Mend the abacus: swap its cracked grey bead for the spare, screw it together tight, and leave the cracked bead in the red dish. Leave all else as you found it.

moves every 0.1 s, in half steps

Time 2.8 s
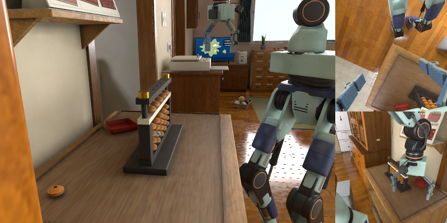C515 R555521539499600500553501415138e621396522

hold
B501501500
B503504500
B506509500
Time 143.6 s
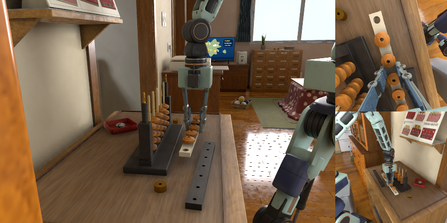C515 R522569454499600500597501477027e567424462

R484444495500498500500
R484444495
R485446492500498500500
R483446493
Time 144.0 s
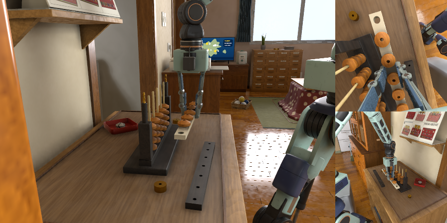C515 R519557453499600501598501478027e573419461

R481446494500498500500
R481446494
R478446493500498500500
R477448491
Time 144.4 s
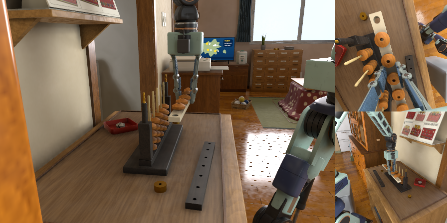C515 R514545451499600501598501479027e577414459

R477448494500498500500e514492502
R477450494
R475450495500498500500
R469450493
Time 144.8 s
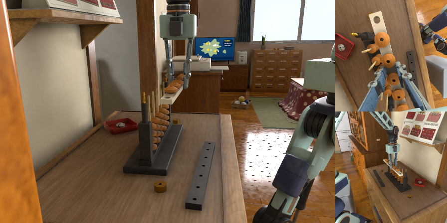C515 R509534450499600501598501481027e580413458

R468456494500498500500
R468466494
R467476497498498501500
R466488500
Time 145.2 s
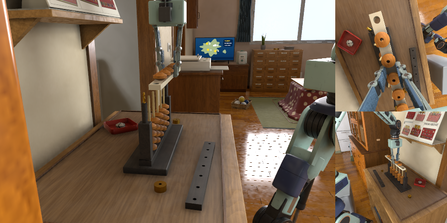C515 R502526449499600501598501482027e578414458

R467498501500498500500
R470506500
R475508500
R488504502
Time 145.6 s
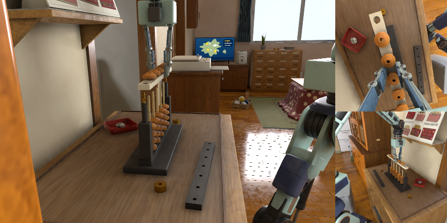C515 R496526449500600501599500483027e573417458

R496500502
hold
hold
R500508500
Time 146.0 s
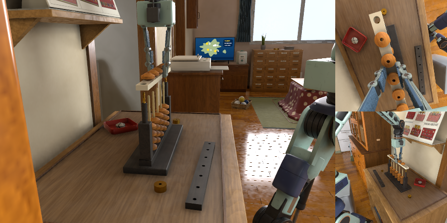C515 R495527449499600501599501483027e573418458

R500516500498500501500
R499524498
R502528499
R502526499
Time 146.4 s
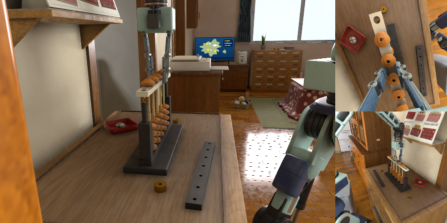C515 R495532449499600500599501483027e572419459

R500524500
R500522500
R500520500
R500522500
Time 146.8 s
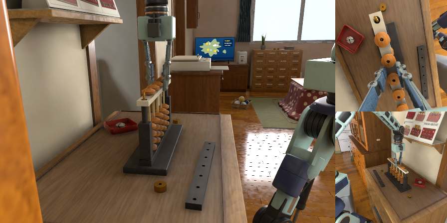C515 R495537449499600500599501483027e570421459

R500526500
R500534500
R500538500
R500534500
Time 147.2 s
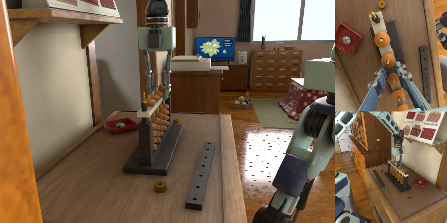C515 R495544449499600500599501483027e567424460

R502524499
R502512499
hold
hold
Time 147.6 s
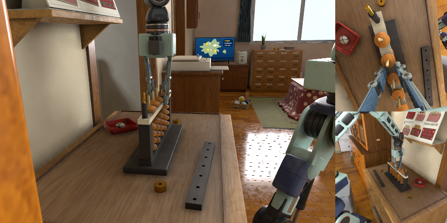C515 R495547449499600500599501483027e565425460

R500502500500500500517
hold
hold
hold
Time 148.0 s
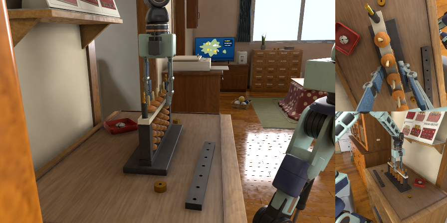C515 R495548449499600500599501483044e565425460

hold
hold
R501488502
R500468500
R500452500
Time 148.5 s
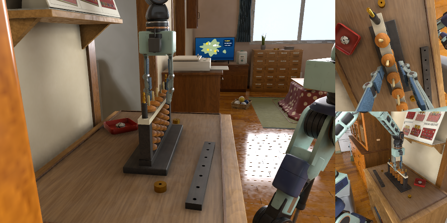C515 R495544449499600500599501483044e567424460

R500444500502498499500
R509446495
R524450485500502500500
R538462473
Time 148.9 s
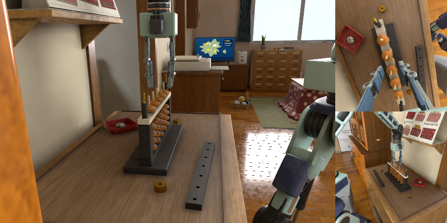C515 R497533448499600501599501483044e573418458

R545478461499502498500e532470488
R546502446499502498500e521478484
R548528437500504500500e509486475
R546546429
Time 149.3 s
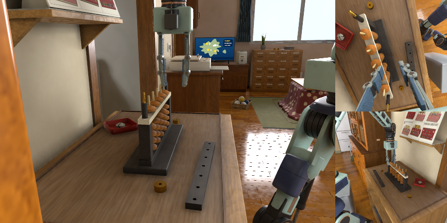C515 R506532439499600500598501481044e578412453

R540556430499502498500
R536564434499504498500
R534572435
R532572436500504500500
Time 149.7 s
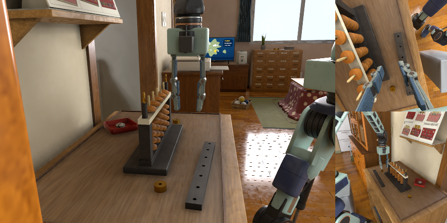C515 R515547422499600500598501479044e573415446

R529574440
R524574442500504500500
R522576448
R517564459498502501500
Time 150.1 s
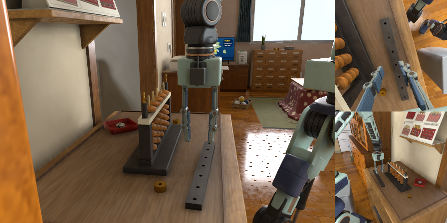C515 R521563409500600501597500476044e563422437

R513550473498502501500
R504528487
R502512495
hold
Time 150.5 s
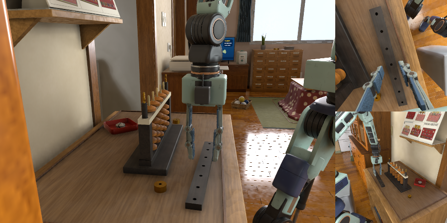C515 R522570405499600500597501475044e560426432

hold
hold
R500518500
R502538499
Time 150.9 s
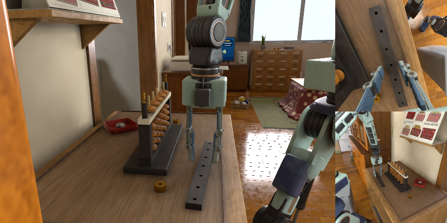C515 R523573405500600500597500475044e559426432

R500540500
R498532501
R500516500
hold
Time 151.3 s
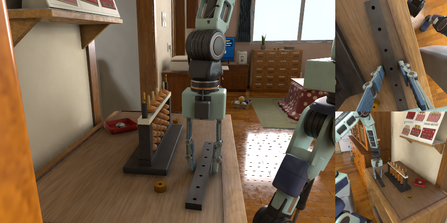C515 R522579405499600500597500475044e555431430

R500500500
R500500500500500500480
hold
hold
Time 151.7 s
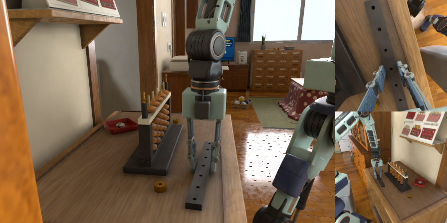C515 R523579405499600500597500475032e555431430

hold
hold
hold
R500500500500500500492
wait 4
R500482500
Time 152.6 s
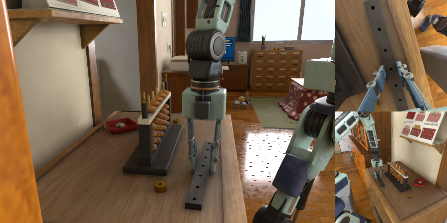C515 R523578405500600500597500475031e555431430

R499462503500498500500
R492442515
R484426531500498500500
R476416544500496500500
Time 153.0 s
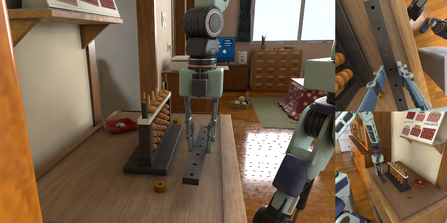C515 R520565410499600500597501477031e561424435

R471410553
R467408558499498498500
R467412558499498498500e541472548
R464414557502496499500e536478540
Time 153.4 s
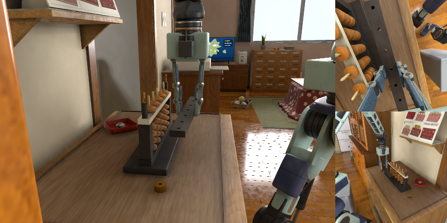C515 R514545422500600500598500479031e571416446

R461416559
R454418563500496500500
R450428564
R447446559500498500500
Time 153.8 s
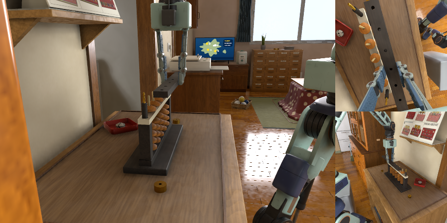C515 R505530434500600500598500482031e577413453

R447468550
R451492535501498502500
R460508523
R479508511
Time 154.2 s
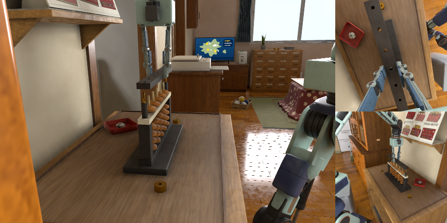C515 R494527443500600500599500483031e572417456

hold
R500500500
hold
hold
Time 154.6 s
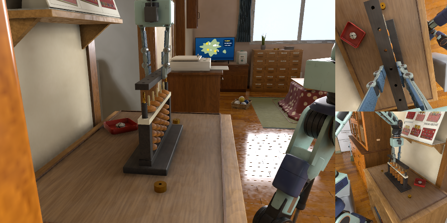C515 R494527443499600500599501483031e572418456

R502504499
R501510497
R499518498
R500520500
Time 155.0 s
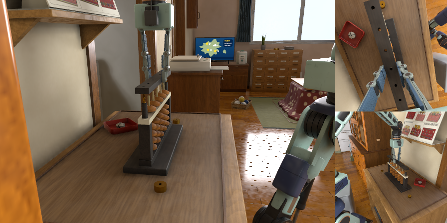C515 R494530443499600500599501483031e571419456

R501520502
R501520502
R500522500
R502520499
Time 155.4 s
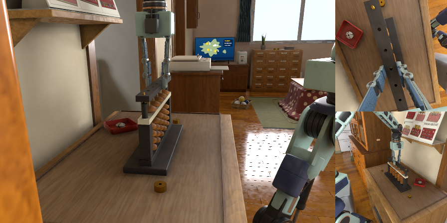C515 R494534443499600500599501483031e569420457

R502512499
R500502500
hold
hold
R500500500500500500514
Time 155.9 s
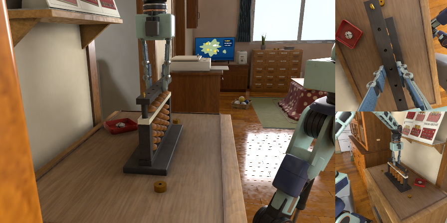C515 R494535443499600500599501483031e569421457

hold
hold
hold
hold
hold
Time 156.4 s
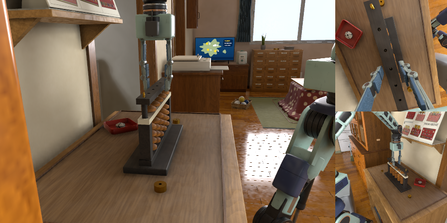C515 R494535443499600500599501483046e569421457

R500494500
R500480500
R498470501
R500464500
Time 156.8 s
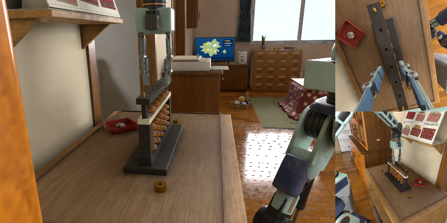C515 R494531443499600500599501483046e570419456

R503458510502498499491
R506448529
R513448554499498498500
R520458582499496498500
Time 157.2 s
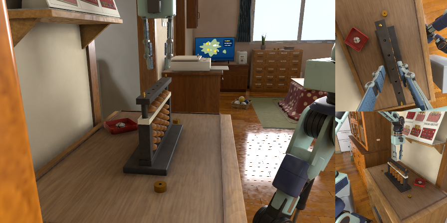C515 R496520452499600501599501485037e575415457

R524476598500496500500e535490541
R527494603500496500500
R527514603500494500500
R524532602500494500500
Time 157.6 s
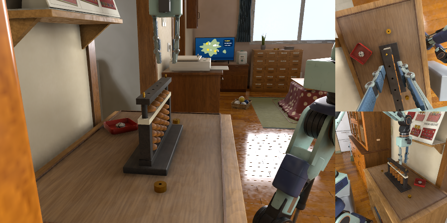C515 R502520474499600501599501489037e582414466

R522548594500496500500
R521564588500496500500
R520578577502496499500
R515586564502496499500
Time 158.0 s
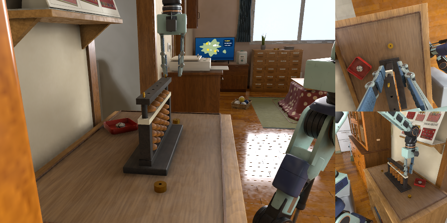C515 R507535492500600501600501492037e582420476

R513596552500496500500
R510600540501496502500
R509604529501496502500
R504604516501496502500
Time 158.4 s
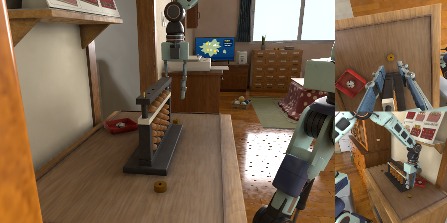C515 R509555500500600500600500495037e576431484

R501588511503496501500
R500566504
R499540503501498502500
hold
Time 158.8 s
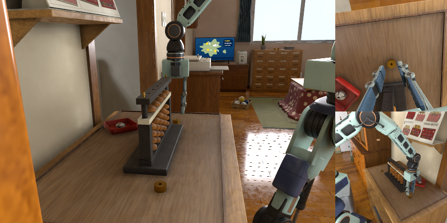C515 R509570501499600501600501497037e571439487

R502502499500500500500
hold
R500500500
R501510502
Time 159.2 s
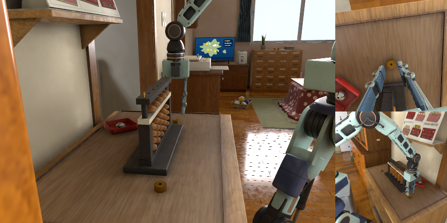C515 R509570501499600501600501497037e571439487

R502528499
R501538497
R499538498
R500526500
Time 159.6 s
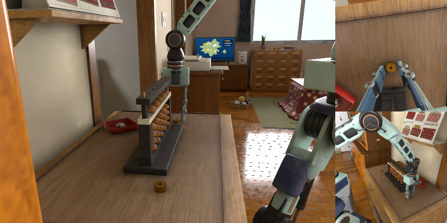C515 R509578501500600500600500497037e569444488

hold
hold
R500500500500500500480
hold
hold
